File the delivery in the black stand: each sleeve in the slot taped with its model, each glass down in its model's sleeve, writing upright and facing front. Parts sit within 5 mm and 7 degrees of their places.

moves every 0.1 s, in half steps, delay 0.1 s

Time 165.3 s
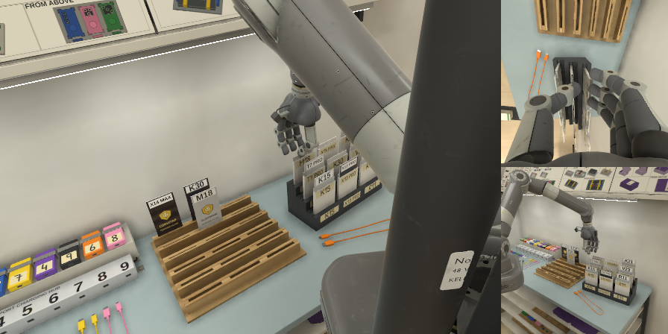C532 R517612458490599514445483582013t500481676i530517678m500517678r470517678e506505360

R400516478500502500500
R398518479500502500500
R398520479502502502500e457526469
R396520481502502502500e455532470
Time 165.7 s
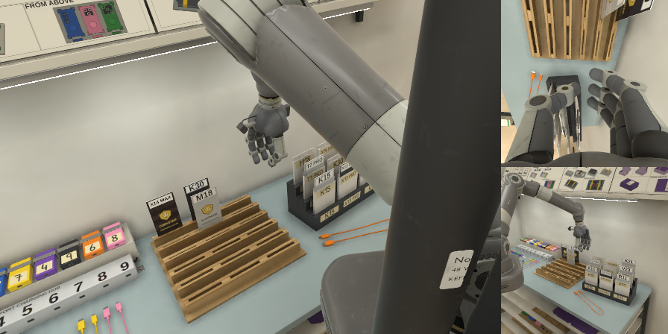C532 R495616453490598515447482583013t500481676i530517678m500517678r470517678e496509352

R396522481e459534475
R397522483500502500500e460536477
R399524486e462538481
R399524486502502502500e466538484
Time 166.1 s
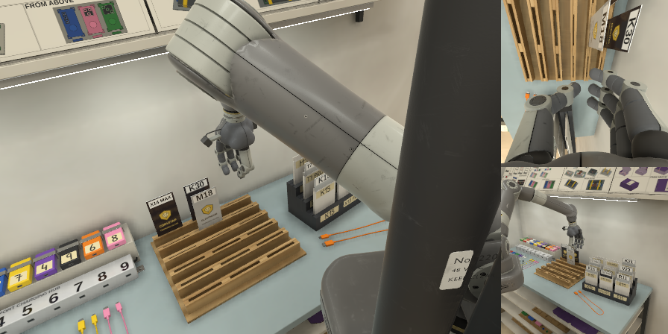C532 R471621450491598515448482584013t500481676i530517678m500517678r470517678e487518347

R405522486502502502500e469538486
R417520488e473538489
R433518492
R450514494502502502500
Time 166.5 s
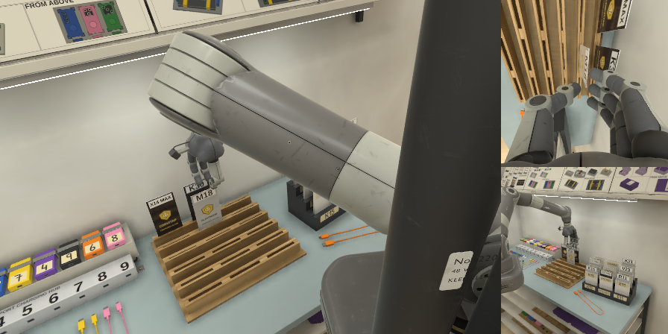C532 R451627447491598516449482584013t500481676i530517678m500517678r470517678e481527345

R472506497
hold
hold
hold
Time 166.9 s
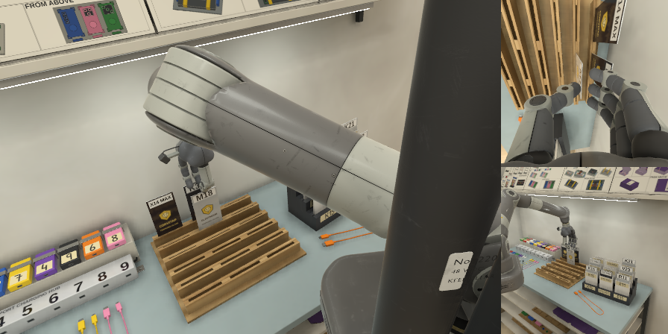C532 R449627447490598517450481584013t500481676i530517678m500517678r470517678e480528345

R500526498498500500500
R500550498
R502554502
R502542500e489522505
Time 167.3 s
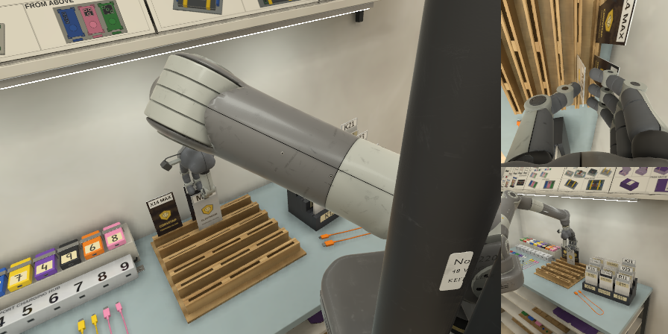C532 R449635447491598515450482585013t500481676i530517678m500517678r470517678e479532347

R502522500e492516499
hold
hold
hold
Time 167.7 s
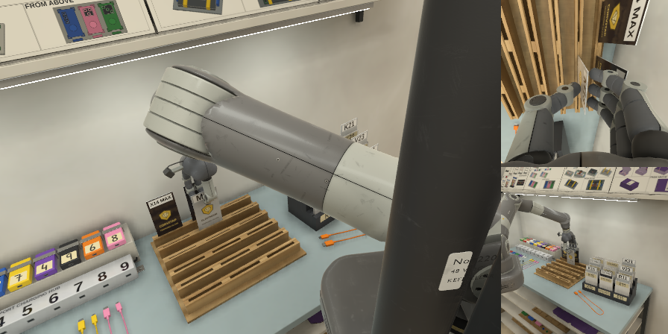C532 R449638447490598516450482585013t500481676i530517678m500517678r470517678e478534347

R500500498
hold
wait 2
Rt500505500i500495500m500495500r500496500
hold
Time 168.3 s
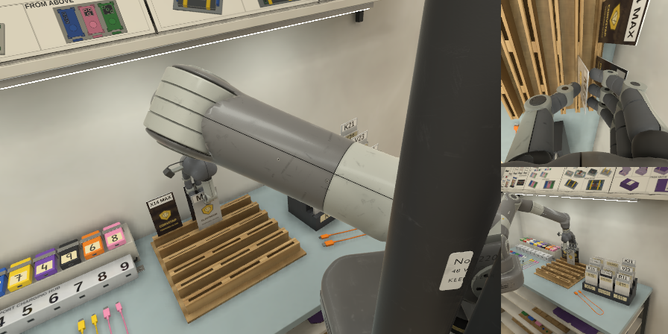C532 R449638446490598516450482585009t500483676i530515678m500515678r470515678e478534347

Ri500495500m500494500r500496500
Rt500505500i500495500m500494500r500496500
Rt500504500i500495500m500494500r500496500
Rt500504500i500495500r500496500
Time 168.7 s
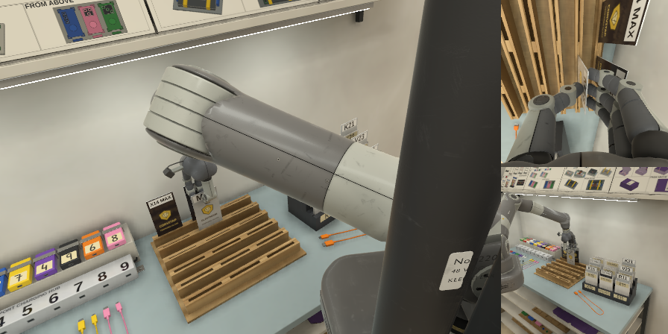C532 R449638447490598516450482585000t500487676i530510678m500510679r470511678e478534347

R500492498t500501500i500499500m500498499r500499500
R500476498t500508496i500496497m500495497r500497498
R500458500t500517492i500492496m500491496r500493497
R500444500t500522488i500488494m500487494r500490495
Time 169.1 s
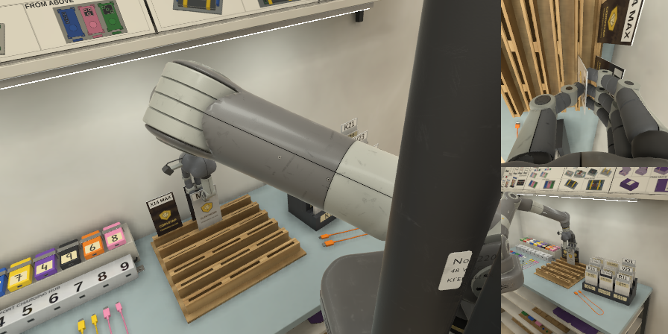C532 R449632446490598516450481585000t500489675i530508678m500508678r470509677e479531346

R512440497
R535442490502498502500i500489495
R556442485505498505500r500490496e528442467
R573442481505498505500e535436464
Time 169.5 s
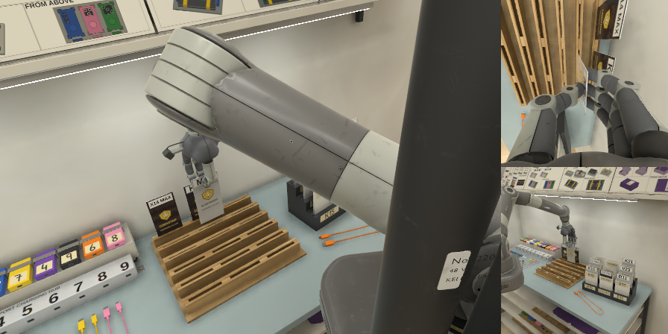C532 R456620445488598518450478584000t500489675i530508677m500508678r470509677e484520341

R581442484505498505500e544432471
R586440488503498504500e551432476
R590438493502498502500
R589436501502498502500
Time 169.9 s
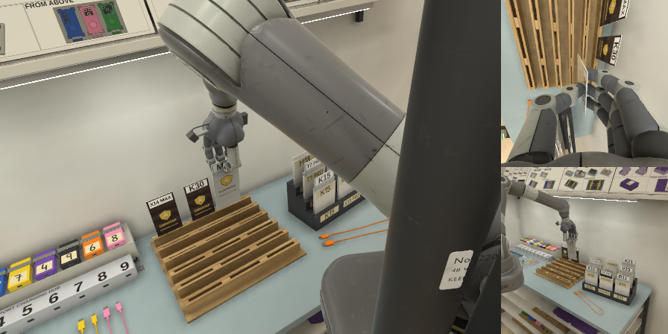C532 R477605442484596522449473582000t500489675i530508677m500508678r470509677e495504335

R586434508
R585434516500498502500e552460506
R584436524
R583438530498498500500
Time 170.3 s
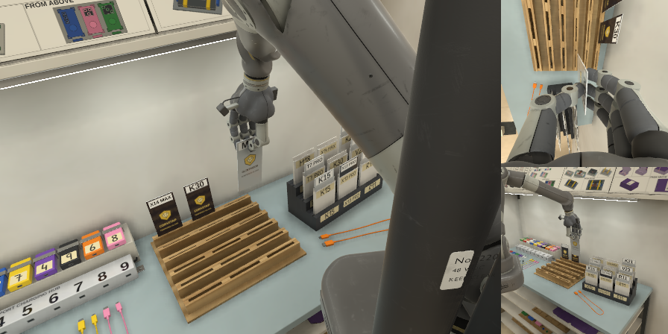C532 R493592445481596522449471581000t500489675i530508677m500508678r470509677e508494336

R586440537498498500500
R588446541498498500500
R587458547498498502500e531496546
R586470553e521504555
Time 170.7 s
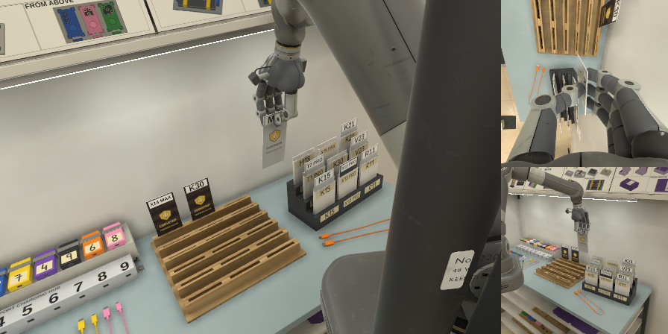C532 R515580455480596520447472580000t500489675i530508677m500508678r470509677e518490344

R582484556498498500500e521510563
R576494558498498500500e518518569
R564504554e512522566
R546512550500498500500e507522559
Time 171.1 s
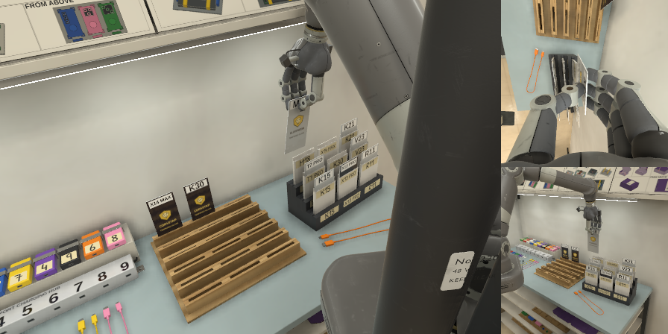C532 R530579467480596518446474580000t500489675i530508677m500508678r470509677e522494359

R526512533e505518543
R510506515500500500500
hold
hold
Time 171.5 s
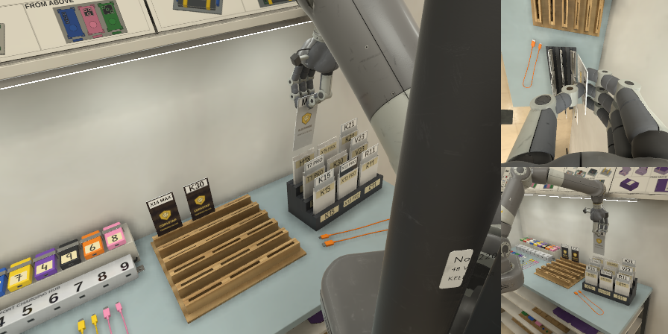C532 R533581471479596517446474580000t500489675i530508677m500508678r470509677e522497364

hold
hold
hold
R500496500
hold
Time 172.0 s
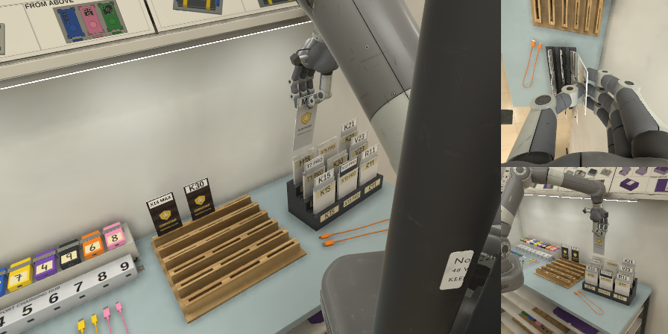C532 R533581470479596518446474580000t500489675i530508677m500508678r470509677e522496364

hold
hold
R505512495500502500500
R507522489498504500500
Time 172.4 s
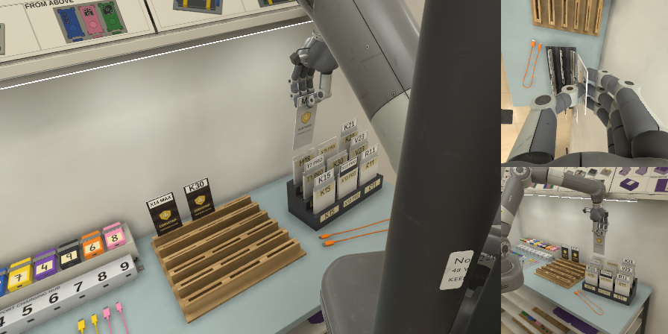C532 R533581470480596518446474580000t500489675i530508677m500508678r470509677e522496364

R505526493
R502528498500502500500
R498522504
R497514506
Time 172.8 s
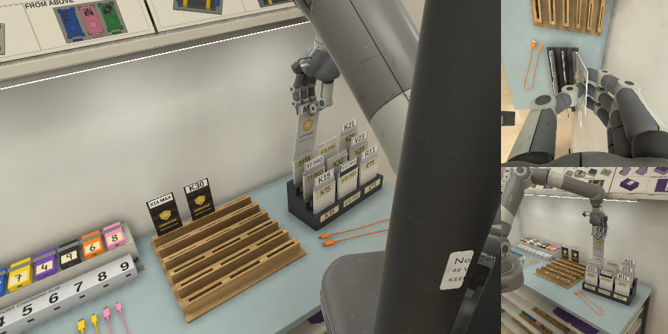C532 R533587470480596517448474581000t500489675i530508677m500508678r470509677e521497365

R500512504
R502514504
R498518504502500498500
R492520503
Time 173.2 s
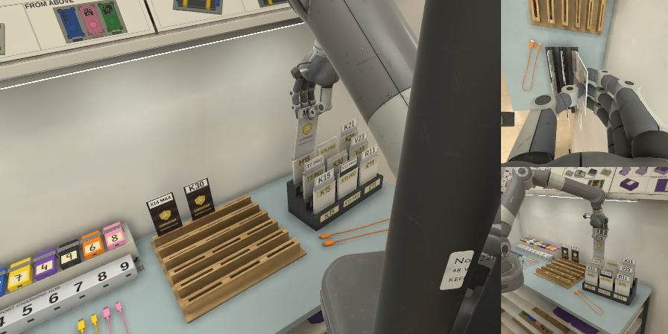C532 R533591471481596518447474581000t500489675i530508677m500508678r470509677e520499366

R486526502502500496500e478512499
R484536502505500495500e472516499
R484562502505500495500e471522505
R490586501505500495500e472528513
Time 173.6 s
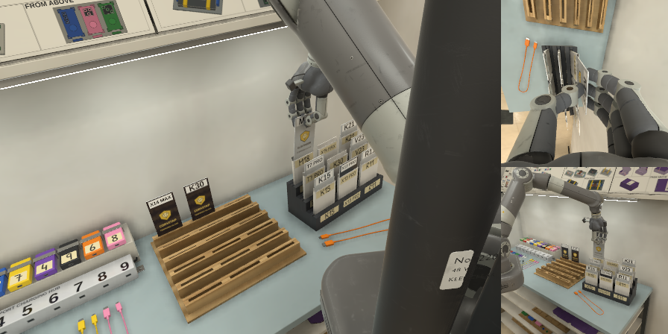C532 R530600471484597520446474580000t500489675i530508677m500508678r470509677e515502367

R494592501e475530521
R496582502
R500560502
R502536500
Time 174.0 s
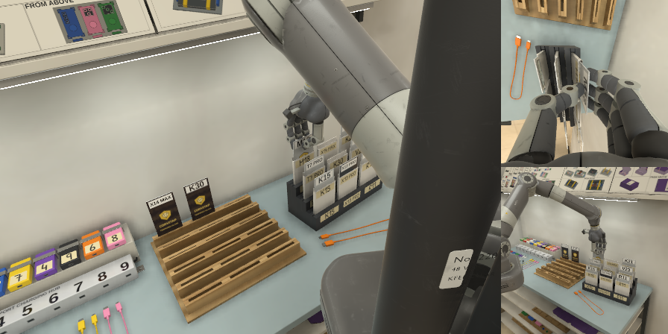C532 R529618472485597521446474580000t500489675i530508677m500508678r470509677e511508372

R500514500
hold
R500500500
hold
Rt500515493i500492497m500490496r500492497
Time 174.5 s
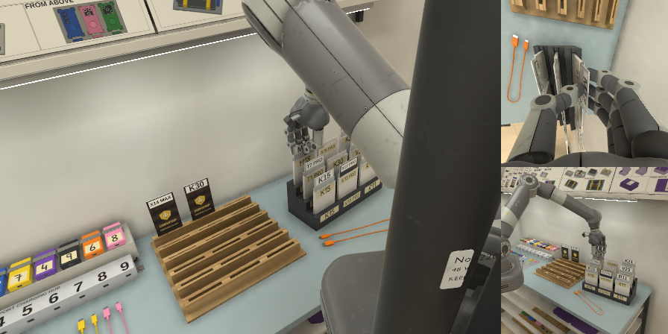C532 R529619472485597521446474580000t500488675i530509678m500510679r470511678e511509373

Rt500505498i500497499m500497499r500497499
Rt500499500i500501500m500501500r500501500
Rt500498500i500502500m500502500r500502500
Rt500497500i500503500m500503500r500503500
Rt500496500i500504500m500504500r500504500
Rt500494500i500506500m500506500r500505500
Rt500496500
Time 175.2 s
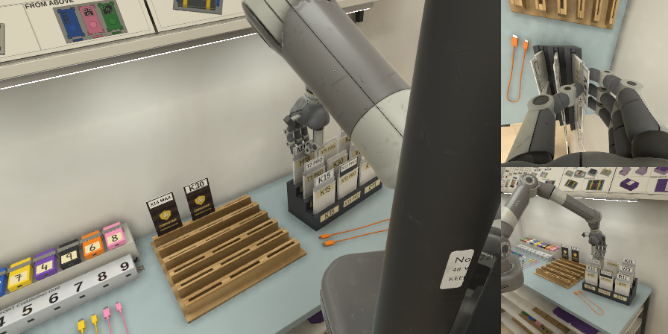C532 R529619472485597522446474580009t500483675i530514678m500515678r470515678e511509373

hold
Rt500499500i500502500
R500496500
R500484500
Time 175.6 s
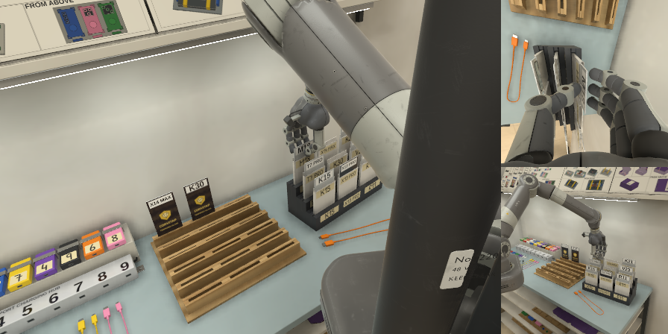C532 R529619472485597522446474580012t500482675i530517678m500517679r470517678e511509372

R500468500
R500450498
R498444498e503484478
R483454492
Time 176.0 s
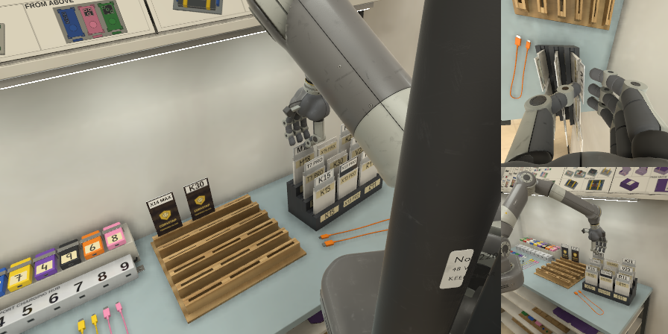C532 R528608471485596522446473580012t500481675i530517678m500517679r470517678e512505369

R462474483500500500500
R443494475500502500500
R425510471500502500500
R411524473500502500500e458514467
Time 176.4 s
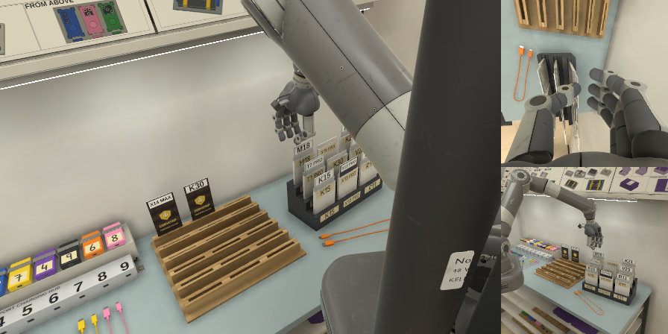C532 R514608466485596522447473581012t500481675i530517678m500517679r470517678e508504361

R404534474e449524470
R402538478e451530476
R401536484498502498500
R401536488496502498500
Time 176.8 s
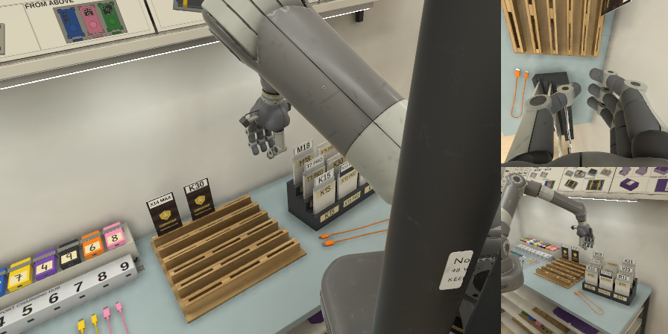C532 R495615462486597522448474581012t500481675i530517678m500517679r470517678e497510356

R399536490496502500500
R398534492496502498500e455550492
R398530494496502498500e454556494
R394528495496500498500e462556501
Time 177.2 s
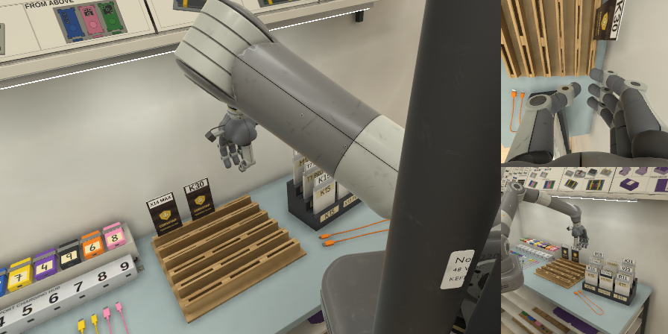C532 R472622460489598518449479583012t500481675i530517678m500517679r470517678e487522354

R395524499494500497500e469558510
R399520502494502497500e474560517
R403516504494502497500e481558524
R419506504494500499500e490548529
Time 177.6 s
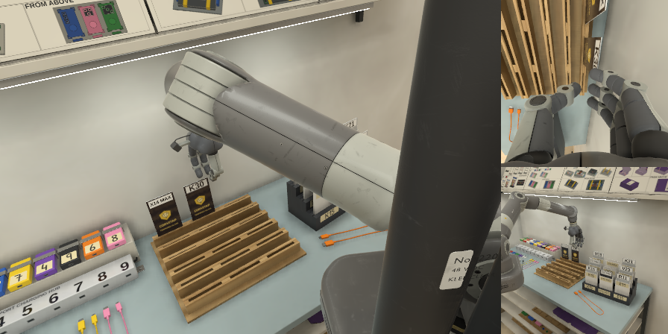C532 R449627460493599514449484585012t500481675i530517678m500517679r470517678e481535358

R441500505496500500500
R469496502
R492498501500500502500
hold
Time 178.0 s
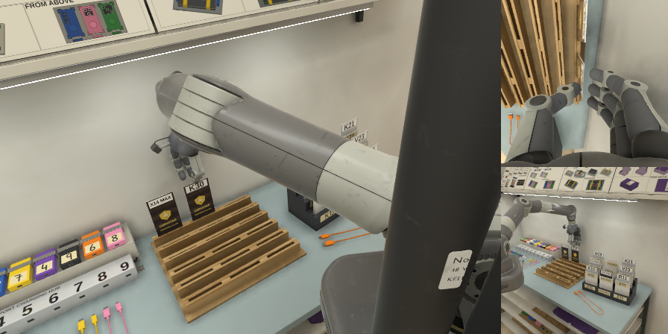C532 R440627460493599512449487585012t500481675i530517678m500517679r470517678e480540362

hold
R500524500
R500548500
R502554500
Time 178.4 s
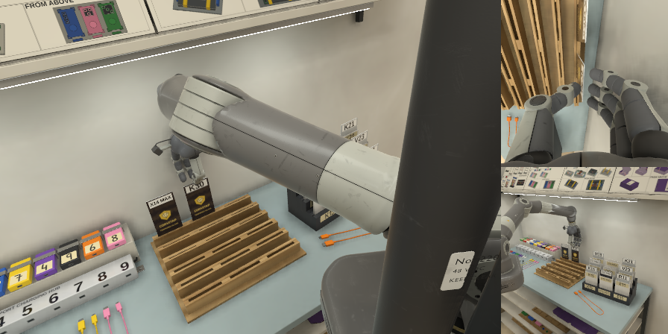C532 R440634460493599511449487585012t500481675i530517678m500517679r470517678e480543362

R502542500
R502522500
hold
R500500500
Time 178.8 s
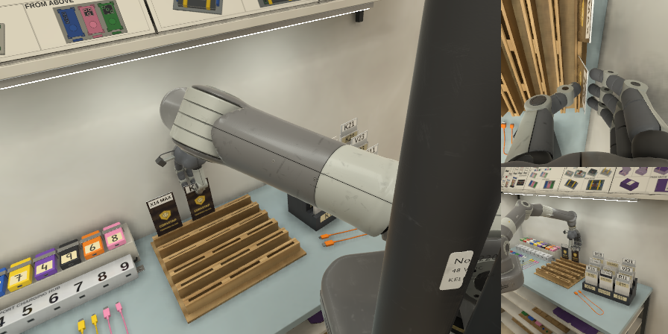C532 R441638460493599512449486585012t500481675i530517678m500517679r470517678e479545363

R500498500502500500500
hold
hold
Rt500503500i500496500m500495499r500496500
Rt500504500i500495500m500494499
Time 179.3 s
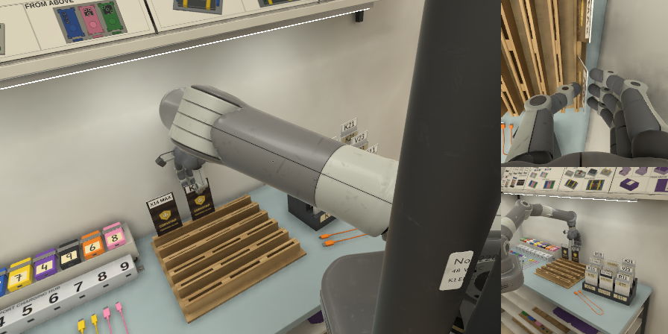C532 R441638460493599513449486585012t500481675i530517678m500517679r470517678e479545362

R500500498r500495500
Rt500504500i500495500m500495500r500495500
Rt500504500i500495500m500496500r500495500
Rt500504500i500495500m500496500r500495500
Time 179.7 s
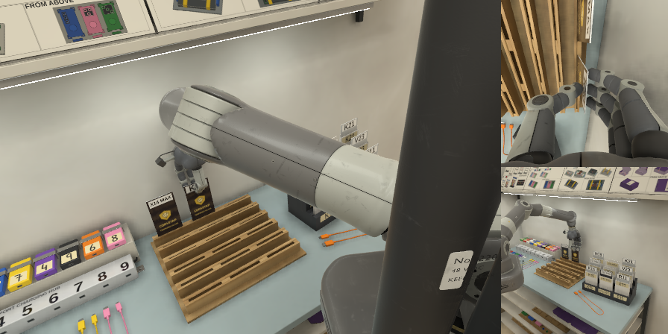C532 R441638460493599513449486585000t500486676i530510678m500510678r470510678e479545362

R500498500t500499500i500499500m500499500r500500499
R500484500t500507496i500497498m500496498r500497498
R500466500t500516492i500493496m500492496r500493496e501490494
R500450500t500521489i500490495m500489495r500490496
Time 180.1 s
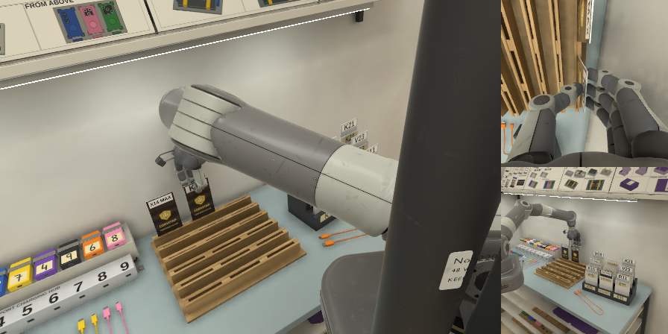C532 R441636460493599512449486585000t500487675i530508678m500508678r470509677e479543361

R502444498r500490496
R516454486503500504500
R532470472507500507500
R549474460507498505500
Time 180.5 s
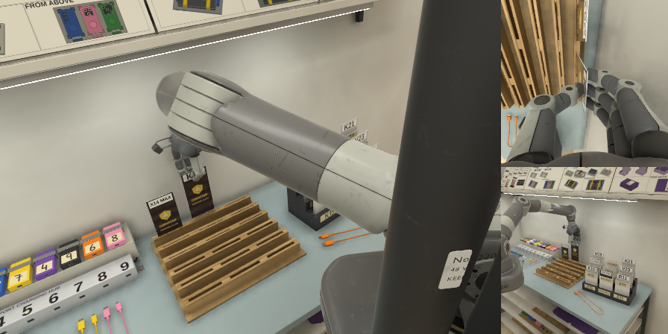C532 R444625457490598515450481584000t500489674i530508677m500508677r470508677e480534355

R566474458506498503500e511436441
R580472459504500502500e520436448
R587470460502500502500e531434457
R593466465500498500500e538436468
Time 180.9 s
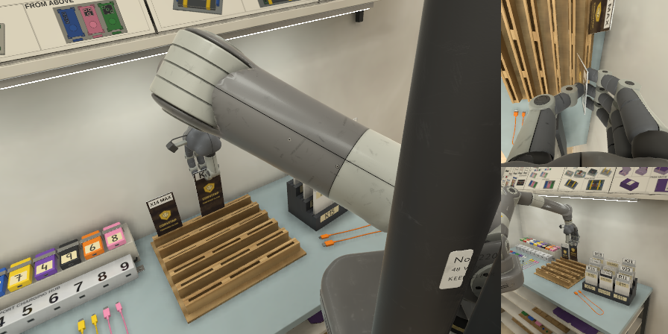C532 R458620449487597519449477583000t500489674i530508677m500508677r470508677e485518343

R596464469e543438477
R598460474496498498500e546442483
R597456478494498497500e548446490
R596452486494500497500e551450496
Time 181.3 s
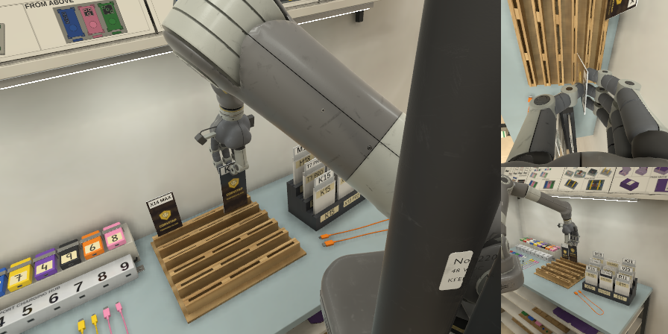C532 R479611442486597518448477582000t500489674i530508677m500508677r470508677e496504338

R596450492494500497500e550456500
R595448497494498497500e550462504
R596446504494498497500e549466508
R598446510494498497500e549470514
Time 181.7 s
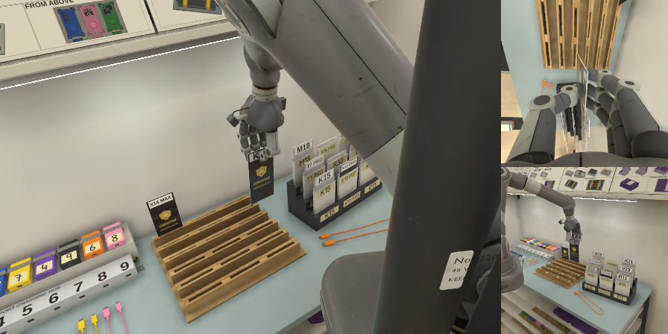C532 R503599440486598515447480582000t500489674i530508677m500508677r470508677e508495338

R595446516e546474520
R594448524496500498500e543480525
R593450531496498498500e540488535
R591454543e533496544
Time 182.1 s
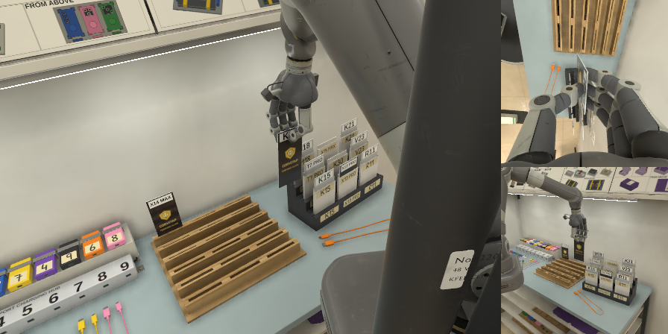C532 R524588445487598512446483582000t500489674i530508677m500508677r470508677e519490343

R588458551498500500500e528502552
R582464556500500502500e525510561
R577470564500498502500e522516567
R572480567e521522573
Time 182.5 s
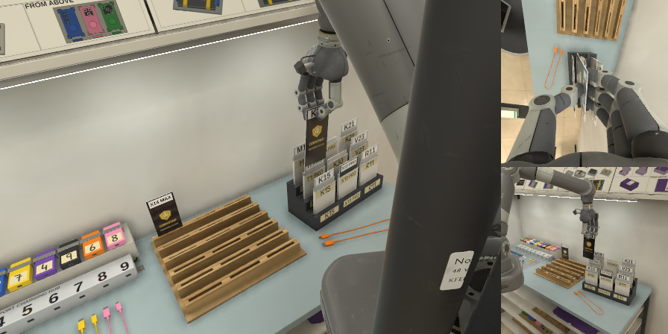C532 R540580455486598511445483582000t500489674i530508677m500508677r470508677e525492357

R566492571502500502500e521528575
R556504567504498502500e522532571
R547514562504498502500e520534565
R536526555
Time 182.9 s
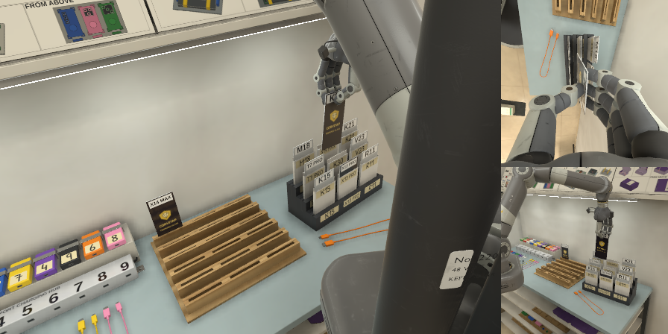C532 R555580472484598511444482581000t500489674i530508677m500508677r470508677e529499374

R525536543502500500500
R512540532
R503538523500498500500
R501522512
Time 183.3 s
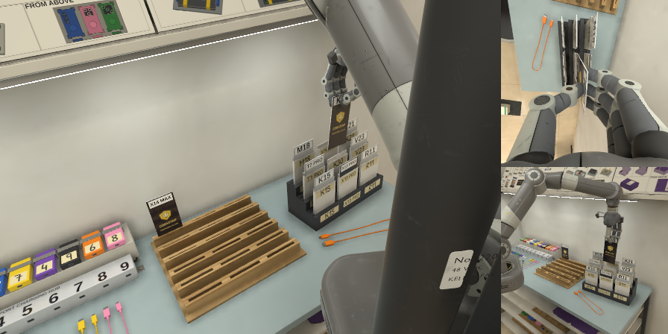C532 R559588480484598510444482581000t500489674i530508677m500508677r470508677e532506383

hold
hold
hold
R503510490502502500500
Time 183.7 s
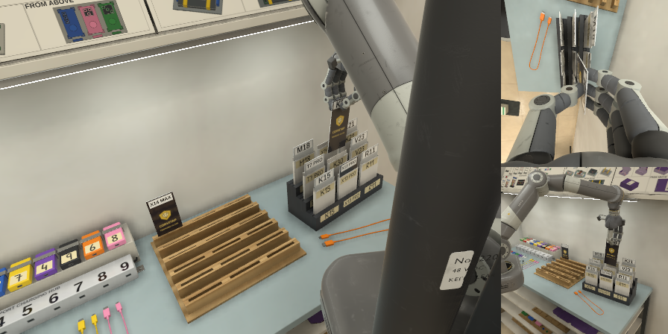C532 R559589480484598511443482580000t500489674i530508677m500508677r470508677e532506383

R508520483504504500500
R506524487t500519491m500489495
R500526496
R497522506
